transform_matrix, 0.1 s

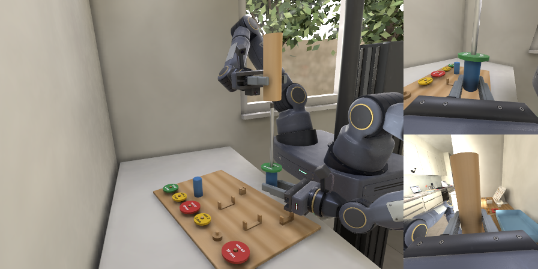R 339 139 396, -13 99 0, 99 13 0, 44. L 341 132 100, 48 -88 0, -88 -48 0, 31. Base. Camera 669 693 438, -23 -94 -27, -97 25 -7
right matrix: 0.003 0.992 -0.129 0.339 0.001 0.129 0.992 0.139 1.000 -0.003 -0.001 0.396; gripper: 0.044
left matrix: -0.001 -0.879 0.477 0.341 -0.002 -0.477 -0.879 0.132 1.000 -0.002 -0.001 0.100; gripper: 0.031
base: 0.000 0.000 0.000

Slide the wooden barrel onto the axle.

right matrix: 0.002 0.992 -0.129 0.338 0.001 0.129 0.992 0.139 1.000 -0.003 -0.001 0.389; gripper: 0.034
left matrix: -0.002 -0.879 0.477 0.340 -0.002 -0.477 -0.879 0.132 1.000 -0.002 -0.001 0.100; gripper: 0.000
